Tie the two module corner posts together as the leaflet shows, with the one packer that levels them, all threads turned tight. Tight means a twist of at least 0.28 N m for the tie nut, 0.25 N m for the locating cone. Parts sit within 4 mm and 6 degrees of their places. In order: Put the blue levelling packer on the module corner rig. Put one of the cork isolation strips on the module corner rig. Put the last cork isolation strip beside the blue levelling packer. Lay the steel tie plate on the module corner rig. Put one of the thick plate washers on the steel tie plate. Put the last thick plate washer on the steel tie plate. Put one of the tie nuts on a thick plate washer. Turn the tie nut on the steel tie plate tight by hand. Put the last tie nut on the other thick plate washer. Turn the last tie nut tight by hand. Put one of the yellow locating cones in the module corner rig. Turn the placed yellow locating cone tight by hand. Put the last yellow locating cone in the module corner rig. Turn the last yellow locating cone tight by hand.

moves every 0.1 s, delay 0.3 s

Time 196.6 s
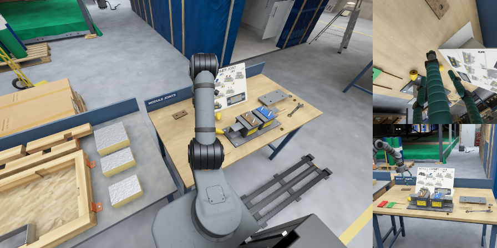C549 R528673435521596520451493587081e514568372

R485506505497483493500
R486506505496483492500
R486506506497483492500
R484507506497483492500
R485506506497484492500
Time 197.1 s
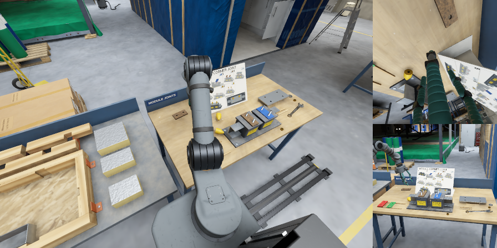C549 R522676437525595520432503573081e509571374

R485506506497484492500
R486506506497484491500
R485507506497484491500
R484507506497484491500
R486506506497485490500
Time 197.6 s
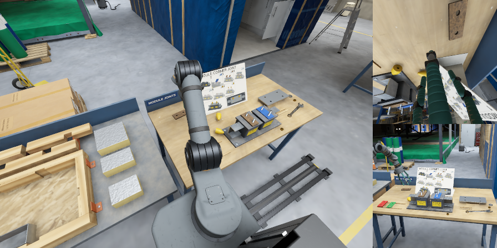C549 R514679441532592523414519547081e500576377

R485506506497485490500
R485507506497485490500
R485507506497484489500
R485507506498485489500
R485507506499485489500
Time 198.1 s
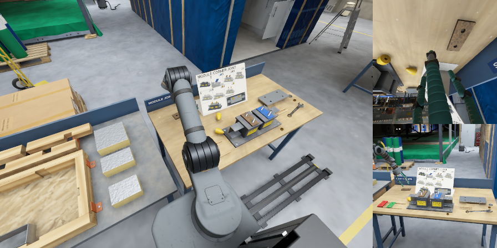C549 R506683444541587528409537518081e491583378

R485507506498485488500
R484507506498486488500
R485508506499486488500
R485508506500486488500
R485507507500486488500
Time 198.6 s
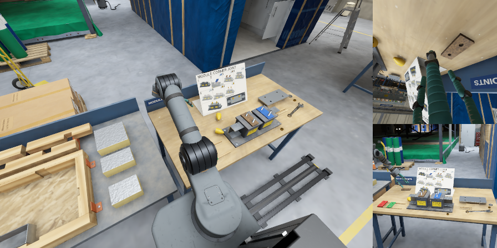C549 R497687447549579537418556490081e480591378

R485508507500486488500
R485509506500486487500
R486509506501487487500
R487508505502488489500
R490508504501490491500
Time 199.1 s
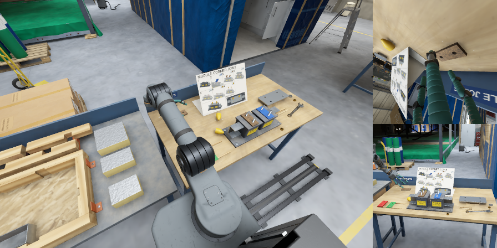C549 R489691451555568549438572469081e471601376

R494509503501493493500
R498508502501495496500
R499505500
R500502499500499499500
R500500500
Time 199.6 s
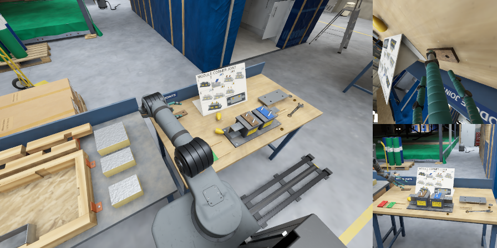C549 R483696453556555562462583460081e465612374

hold
hold
hold
R501501500
R501503499500501500500
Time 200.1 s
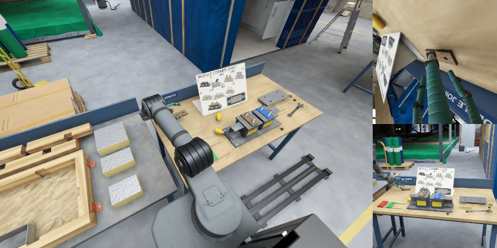C549 R483697453555555563464584459081e465613374

R502505499
R502505498
R502505498500501500500
R501505499
R500505500
R500504500
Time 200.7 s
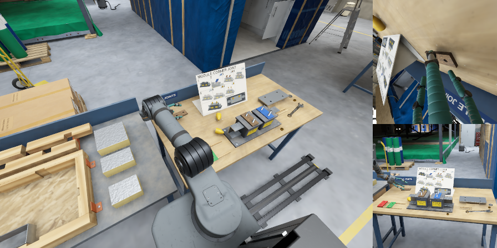C549 R484699453556555562463584460081e465614374

R500504500
R500505500
R499505500
R500500500
hold
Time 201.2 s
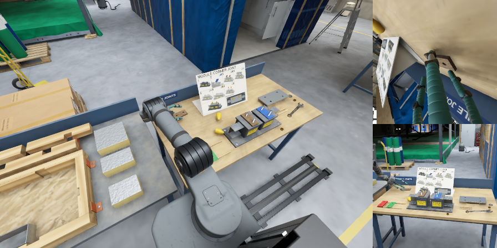C549 R484701453557555562463584460081e465617374

hold
hold
hold
hold
R499502500500500500466
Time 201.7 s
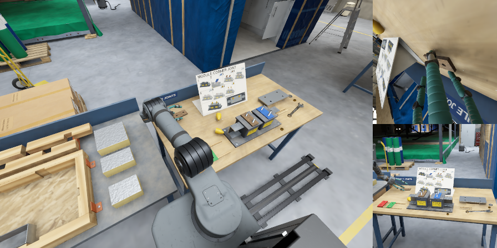C549 R484702453557555562463584460081e465617374

R499503500
hold
hold
hold
hold
hold
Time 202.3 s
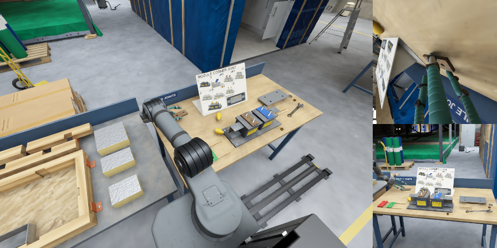C549 R484702452557555562463584460066e465618374

R500501501
hold
R500501500
hold
hold
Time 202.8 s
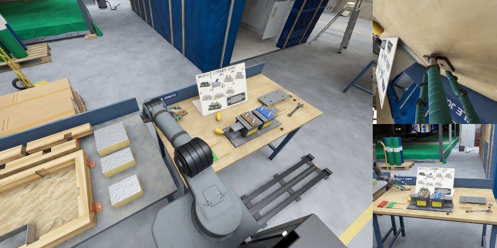C549 R484702453557555562463584460062e465618374

hold
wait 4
R500488500
R501474498
R504464492
R510462484
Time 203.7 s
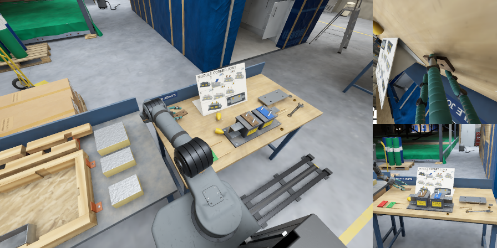C549 R484701452556554562463584460061e465616374

R515466475
R518473468
R519478467
R517481470
R515485475
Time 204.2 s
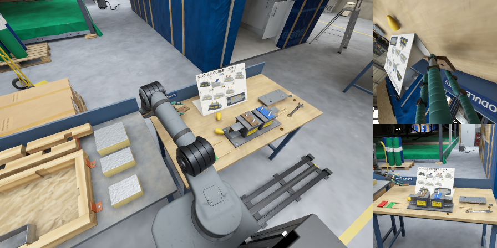C549 R488684444555555563463584460060e466596372

R511489481
R507494489
hold
hold
hold
